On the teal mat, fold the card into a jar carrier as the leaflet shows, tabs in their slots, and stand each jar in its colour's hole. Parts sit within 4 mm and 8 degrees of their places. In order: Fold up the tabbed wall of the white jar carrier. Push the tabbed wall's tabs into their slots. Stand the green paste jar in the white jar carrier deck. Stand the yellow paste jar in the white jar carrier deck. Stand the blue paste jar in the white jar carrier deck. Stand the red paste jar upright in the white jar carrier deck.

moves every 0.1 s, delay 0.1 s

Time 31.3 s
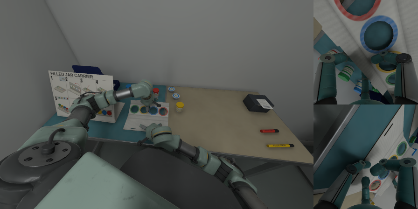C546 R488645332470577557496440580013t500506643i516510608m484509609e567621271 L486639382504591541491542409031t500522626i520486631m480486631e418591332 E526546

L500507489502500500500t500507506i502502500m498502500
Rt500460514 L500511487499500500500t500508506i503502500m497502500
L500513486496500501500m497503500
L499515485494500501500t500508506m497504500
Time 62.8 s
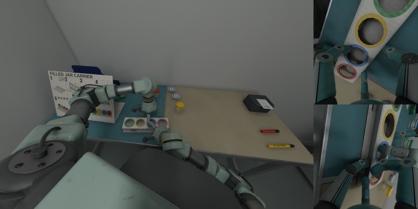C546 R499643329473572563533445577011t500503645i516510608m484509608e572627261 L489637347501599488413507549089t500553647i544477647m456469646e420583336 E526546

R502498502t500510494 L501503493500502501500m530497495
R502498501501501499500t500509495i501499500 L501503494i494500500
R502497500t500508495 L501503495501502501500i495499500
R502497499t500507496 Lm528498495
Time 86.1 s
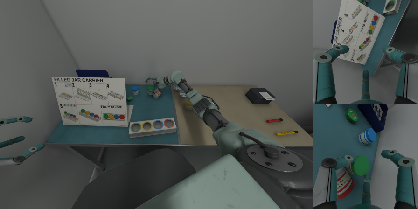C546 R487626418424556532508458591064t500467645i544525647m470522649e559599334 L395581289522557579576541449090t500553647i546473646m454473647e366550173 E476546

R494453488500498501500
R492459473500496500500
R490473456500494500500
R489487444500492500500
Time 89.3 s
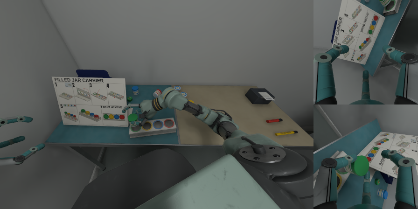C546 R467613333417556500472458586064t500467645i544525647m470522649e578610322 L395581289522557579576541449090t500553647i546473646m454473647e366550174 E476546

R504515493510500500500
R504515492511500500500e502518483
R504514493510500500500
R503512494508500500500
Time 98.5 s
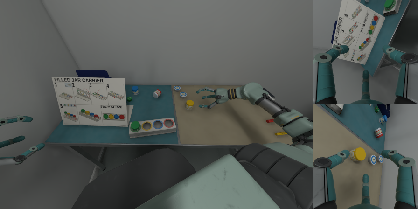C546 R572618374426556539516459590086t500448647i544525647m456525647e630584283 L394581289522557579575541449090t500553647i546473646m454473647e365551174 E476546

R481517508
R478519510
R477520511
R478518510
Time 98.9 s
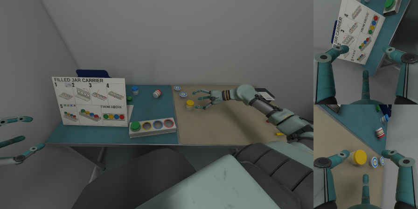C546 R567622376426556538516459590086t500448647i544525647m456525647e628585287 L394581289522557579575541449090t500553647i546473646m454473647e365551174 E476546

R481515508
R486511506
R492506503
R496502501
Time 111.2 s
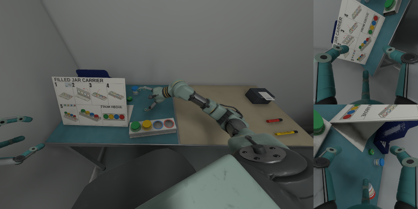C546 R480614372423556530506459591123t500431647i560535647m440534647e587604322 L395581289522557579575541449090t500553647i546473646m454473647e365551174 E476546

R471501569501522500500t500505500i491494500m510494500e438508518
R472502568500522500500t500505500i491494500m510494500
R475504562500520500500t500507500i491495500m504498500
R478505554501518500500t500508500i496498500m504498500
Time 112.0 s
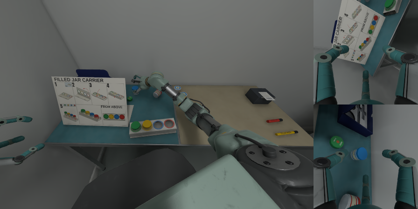C546 R465617411442556559542459581091t500444647i545526647m455526647e551605331 L395581289522557579576541449090t500553647i546473646m454473647e366550174 E476546

R501498502t500504500
Rt500501500i501500500m500500499
Rt500503500i502501500m499501500
R500500500
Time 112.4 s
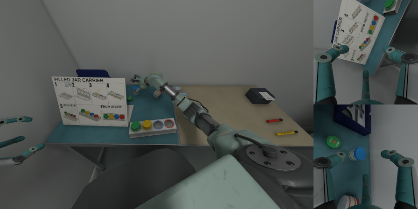C546 R464617412443556560544459580085t500447647i543525647m457525647e548604332 L395581289522557579575541449090t500553647i546473646m454473647e366550174 E476546

R496505504
R491511509
R486516514
R483519517
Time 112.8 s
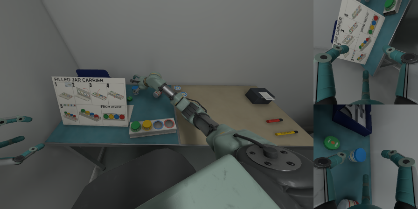C546 R462620415443556560544459580085t500449647i544525647m456525647e546604332 L395581289522557579576541449090t500553647i546473646m454473647e366550174 E476546

R483520518
R484519517
R487515514
R490511511
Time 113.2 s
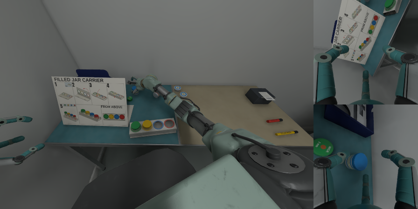C546 R456627421443556560543459580085t500449647i544525647m456525647e537601332 L395581289522557579576541449090t500553647i546473646m454473647e366550174 E476546

R495505506
hold
R501499500
hold
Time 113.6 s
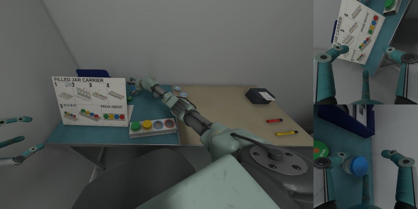C546 R453630423443556560544459580085t500449647i544525647m456525647e532599333 L395581289522557579576541449090t500553647i546473646m454473647e366550174 E476546

hold
Rt500512500m509494500
Rt500517500m509495501
Rm509495501
Rm509495501
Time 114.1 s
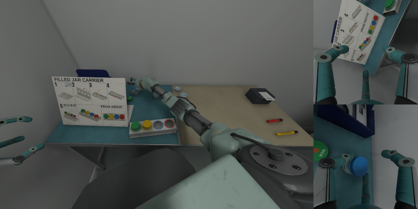C546 R453630423443556560544459580071t500462647i544525647m463521647e532599333 L395581289522557579576541449090t500553647i546473646m454473647e366550174 E476546

Rm509495500
Rt500502500m510494500
Rt500504499m509494499
Rt500507499
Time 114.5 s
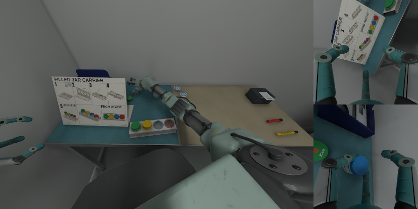C546 R453630423443556560544459580066t500464647i544525647m469519649e532599333 L395581289522557579576541449090t500553647i546473646m454473647e366550174 E476546

Rt500509498
Rt500511497
Rt500511496
hold
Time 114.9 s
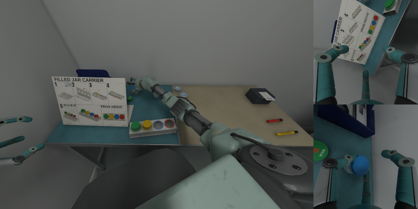C546 R453630423443556560544459580065t500466647i544525647m470521649e532599333 L395581289522557579576541449090t500553647i546473646m454473647e366550173 E476546

hold
hold
hold
R501497498
R502496498
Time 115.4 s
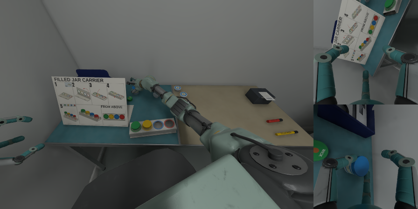C546 R453630423443556560544459580064t500468646i544525647m469522649e532599333 L395581289522557579576541449090t500553647i546473646m454473647e366550173 E476546

hold
hold
hold
R502488497
R502476496
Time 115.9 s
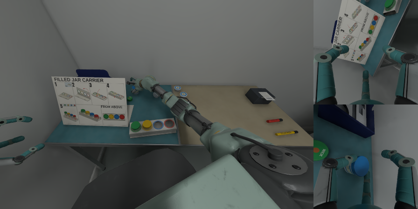C546 R454630423443556560544459580064t500468646i544525647m469522649e532599333 L395581289522557579576541449090t500553647i546473646m454473647e366550173 E476546

R505462493500498501500
R508455487500496500500
R516459474500493500500
R523468460500489500500
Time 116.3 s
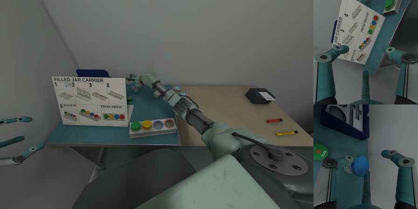C546 R455619421442556559542459581064t500468646i544525647m469522649e536598334 L395581289523557579576541449090t500553647i546473646m454473647e366550173 E476546

R531482449500486500500e555513494
R534491444500484500500e560513491
R535498441500483500500e561511488
R534500440499483500500
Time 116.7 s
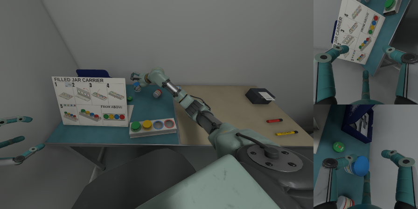C546 R464611406434556551530458586064t500468646i544525647m469522649e553602333 L395581289523557579575541449090t500553647i546473646m454473647e366550173 E476546

R534500440499483500500
R534499440499483500500
R534500440499483500500
R534500440499483500500
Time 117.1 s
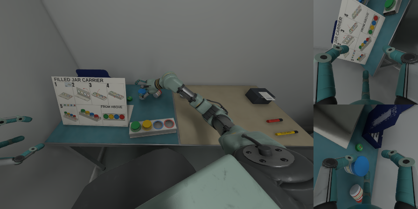C546 R475611385426556537513458590064t500468646i544525647m469522649e574604328 L395581289522557579576541449090t500553647i546473646m454473647e366550174 E476546

R534500442499483500500
R533499443499483501500
R532500445500484501500e543489476
R530500447500484500500e540489476
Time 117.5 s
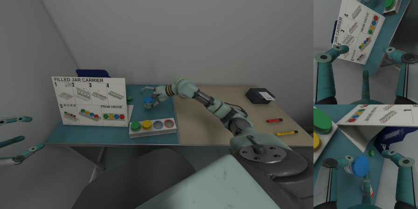C546 R486611364420556521494458591064t500468646i544525647m469522649e593601320 L395581289522557579575541449090t500553647i546473646m454473647e365550174 E476546

R529500450500485500500
R526500454499486500500
R522501462499489500500
R516500471499492500500
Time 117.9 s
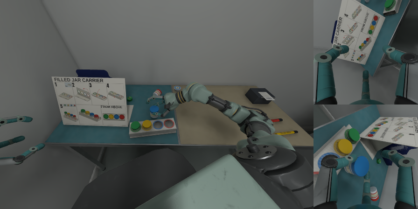C546 R497612346418556506478458588064t500468646i544525647m469522649e606596312 L395581289522557579575541449090t500553647i546473646m454473647e365551174 E476546

R510500483
hold
R501499498500499501500
hold
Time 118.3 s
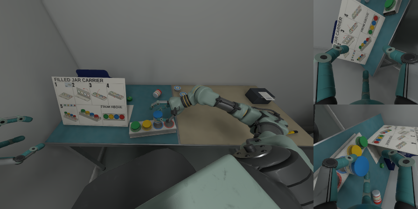C546 R501612338417556500472459587064t500468646i544525647m469522649e612592309 L395581289522557579576541449090t500553647i546473646m454473647e365551174 E476546

hold
hold
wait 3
R500500499
hold
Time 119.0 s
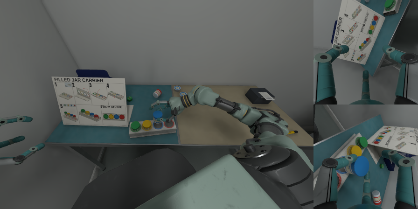C546 R501612338417556500472459587064t500468646i544525647m469522649e612593308 L395581289522557579575541449090t500553647i546473646m454473647e365551174 E476546

hold
hold
R502504497503500500500
R502510494507500500500
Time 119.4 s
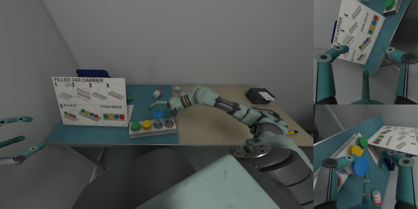C546 R500612338417556500472459587064t500468646i544525647m469522649e612593308 L395581289522557579576541449090t500553647i546473646m454473647e365551174 E476546

R503514492510500500500
R503515491511500500500
R503514492510500500500
R502513493508500500500e502512487
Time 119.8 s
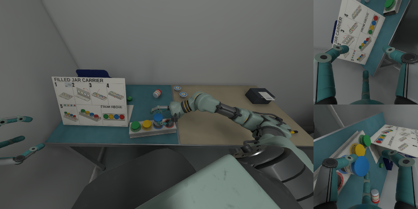C546 R501618336417555506472449581064t500468646i544525647m469522649e613595305 L395581289522557579575541449090t500553647i546473646m454473647e365551174 E476546

R502510495505500500500
R501508497
R501504496
R501502494
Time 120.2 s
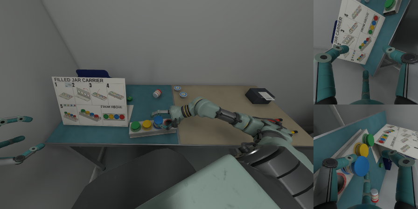C546 R502621335417555509472444578064t500468646i544525647m469522649e614598301 L395581289522557579575541449090t500553647i546473646m454473647e365551174 E476546

R501500497496500500500
R501501502491500500500
R501502508487500500500
R501503509486500500500
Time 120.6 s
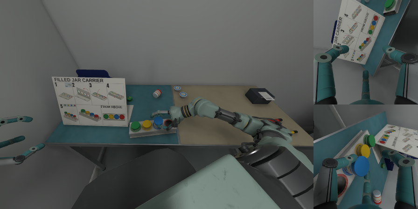C546 R502623335417555506472449582064t500468646i544525647m469523649e614598301 L395581289522557579576541449090t500553647i546473646m454473647e365551174 E476546

R501505507490500500500
R500507503
R500509500
R501511500
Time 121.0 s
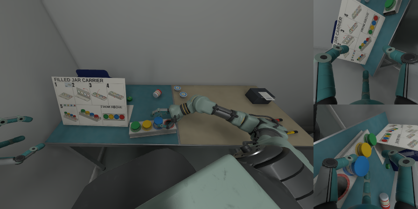C546 R502625337417556500472459587064t500468646i544525647m469523649e612598304 L395581289522557579576541449090t500553647i546473646m454473647e365551174 E476546

R501510500
R501508500
R501506499
R501504499
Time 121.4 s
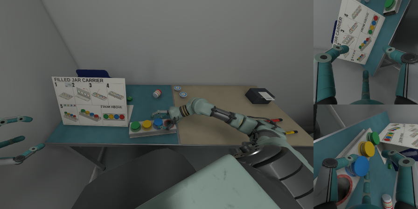C546 R502629337417556500472459587064t500468646i544525647m469523649e612600303 L395581289522557579575541449090t500553647i546473646m454473647e365551174 E476546

hold
hold
hold
Rt500489500m492504500
Rt500484500m489507500
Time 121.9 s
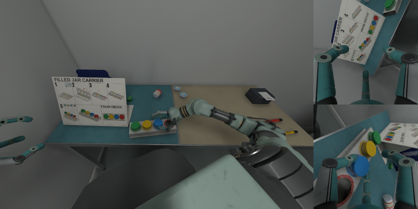C546 R502630337417556500472459587064t500468646i544525647m469523649e612601302 L395581289522557579576541449090t500553647i546473646m454473647e365551174 E476546

Rt500483500m488507500
Rt500489500m493503499
Rt500498501m499497498
Rt500502501
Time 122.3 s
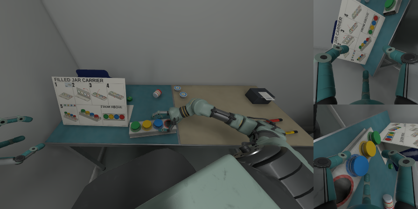C546 R502630337417556500472459587085t500451646i544525647m458529649e612601302 L395581289522557579576541449090t500553647i546473646m454473647e365551174 E476546

Rt500503501m502496498
Rm501498499
Rt500501500
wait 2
R503489500t500496500m496502500
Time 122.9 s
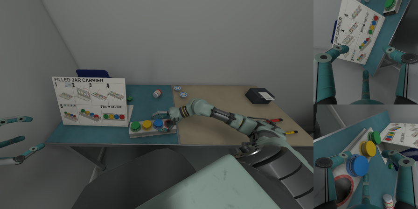C546 R502630337417556500472459587080t500453647i544525647m460524647e612601302 L395581289522557579576541449090t500553647i546473646m454473647e365551174 E476546

R507477500
R518465501500501500500
R527461505498505500500e523462498
R526466520492515499500
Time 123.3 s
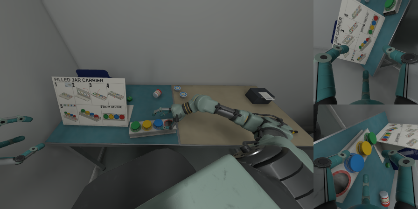C546 R504624337417556500472459587085t500449647i544525647m457525647e614595303 L395581289522557579576541449090t500553647i546473646m454473647e365551174 E476546

R518477535486526498500
R508487548482535498500
R501495553481539498500
R498498555480540498500
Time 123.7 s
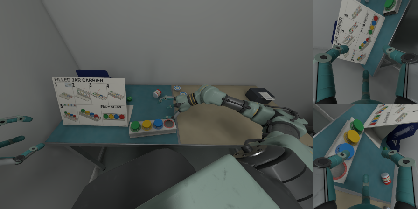C546 R511615348420559514496472596085t500449647i544525647m456526647e618585305 L394581289522557579575541449090t500553647i546473646m454473647e365551174 E476546

R497499555480540497500
R497498555480540497500
R496499554480540497500e456512536
R496500554480540497500e452508537
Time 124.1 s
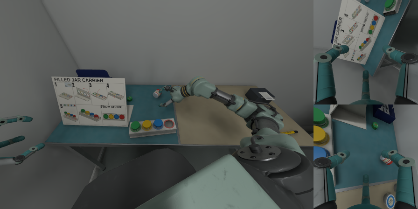C546 R510615369434568533541495591085t500449647i544525647m456526647e609589314 L395581289522557579576541449090t500553647i546473646m454473647e365551174 E476546

R496501554480540497500
R496503554481539497500
R496505553481539497500
R496509553481538497500
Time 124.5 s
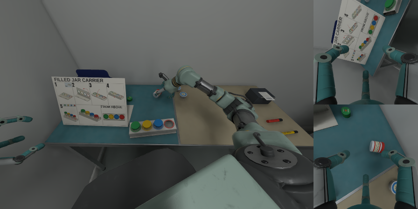C546 R509616391458581542582513556085t500449647i544525647m456526647e592590327 L395581289522557579576541449090t500553647i546473646m454473647e365551174 E476546

R496512552482537497500
R497514548483534497500
R497515543485531497500
R498512533488525498500
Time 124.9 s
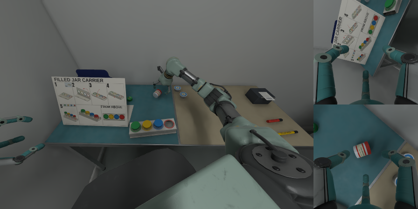C546 R508621409479591536598518512085t500449647i544525647m456526647e571586338 L395581289522557579576541449090t500553647i546473646m454473647e366550174 E476546

R499509524491518498500
R501505512495510499500
hold
R502500500
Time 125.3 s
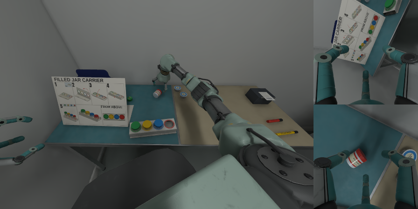C546 R508624417488595529598515490085t500449647i544525647m456526647e555580342 L395581289522557579576541449090t500553647i546473646m454473647e366550173 E476546

hold
hold
R499507501
R497514503500498500500
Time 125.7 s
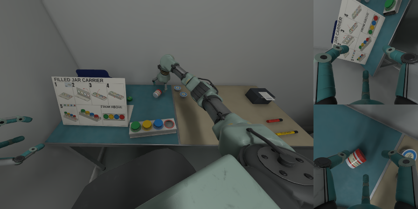C546 R508625417488595530598515490085t500449647i544525647m456526647e555580342 L395581289522557579576541449090t500553647i546473646m454473647e366550173 E476546

R496522505
R496524506500497500500
R497523506
R497519505
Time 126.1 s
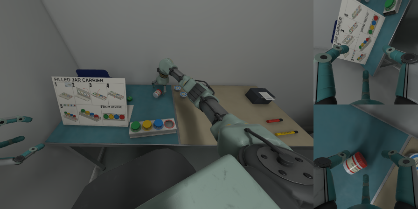C546 R506633419488595529599515493085t500449647i544525647m456526647e551582342 L395581289522557579576541449090t500553647i546473646m454473647e366550173 E476546

R499515504
R499512502
R500507501501500500500
hold
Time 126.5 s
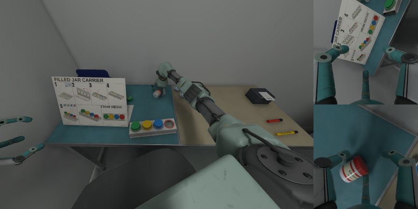C546 R505638421487595529599515493085t500449647i544525647m456526647e547583342 L395581289522557579576541449090t500553647i546473646m454473647e366550173 E476546

hold
hold
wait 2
Rt500517500m511493500
Rm510494501
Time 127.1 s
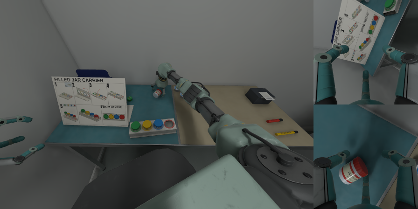C546 R505639421488595530599515493085t500450647i544525647m457525647e546583341 L395581289522557579576541449090t500553647i546473646m454473647e366550173 E476546

Rm509494501
Rm509495501
Rt500502500m510494500
Rt500503500m510494499
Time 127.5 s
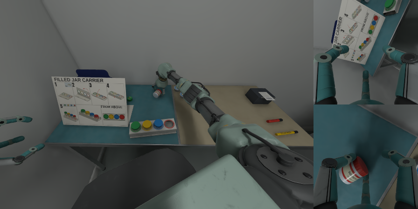C546 R505639421487595530599515493068t500465647i544525647m466520648e546583341 L395581289522557579576541449090t500553647i546473646m454473647e366550173 E476546

Rt500505499
Rt500508498
Rt500510497
Rt500512496
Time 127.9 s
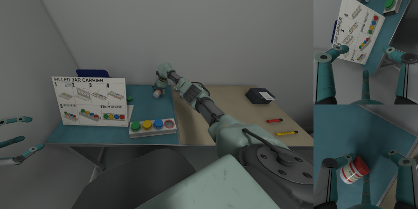C546 R505639421487595530599515493066t500465647i544525647m470521649e546583341 L395581289522557579576541449090t500553647i546473646m454473647e366550173 E476546

hold
hold
hold
R500489496
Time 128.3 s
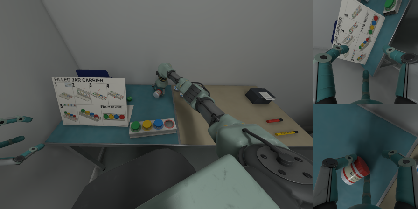C546 R505639421487595530599515493065t500468646i544525647m469523649e546583341 L395581289522557579576541449090t500553647i546473646m454473647e366550173 E476546

R499479493501499500500
R498471489504496501500
R499470485507491501500
R500477481512484502500
